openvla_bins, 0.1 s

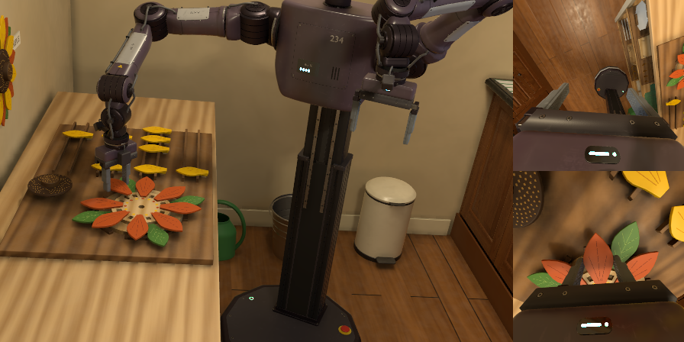R -396 34 1816, -10 88 46, 65 -29 70, 54. L 275 -88 1429, -10 88 46, -92 -25 29, 110. Base. Camera 980, 10 -88 -46

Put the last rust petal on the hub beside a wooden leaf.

128 130 129 128 128 128 100 128 128 128 128 128 128 255 128 128 128
